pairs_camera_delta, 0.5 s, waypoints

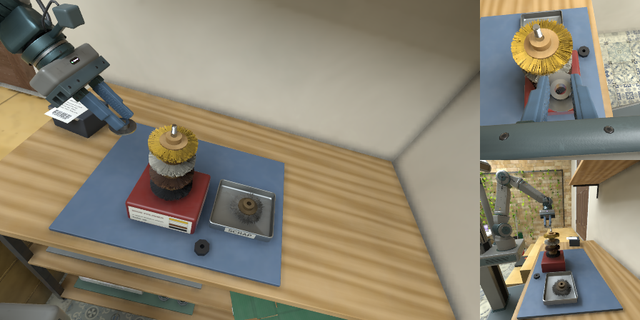R -217 -77 454, 56 66 50, -15 68 -72, 23. Camera 605, 22 -68 -70

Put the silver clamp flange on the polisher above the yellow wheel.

position x=+90 y=-15 z=-1 rotation rx=-0.1 ry=+0.3 rz=-0.2 grip=-23
